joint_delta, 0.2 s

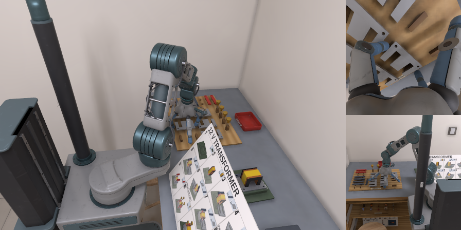R joints -19 -38 17 121 -4 37 -121, 392 363 33, 0 11 -99, -100 -2 0, 101, tips 0 -60 158, 124 0 138, 0 60 158, -124 0 138. Torso joints 578. Base. Camera 183 -508 764, 13 79 -60, 99 -15 2

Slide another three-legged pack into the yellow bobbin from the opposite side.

R500500500500500500500491t500505500i500500500m500495500r500500500 B500500500
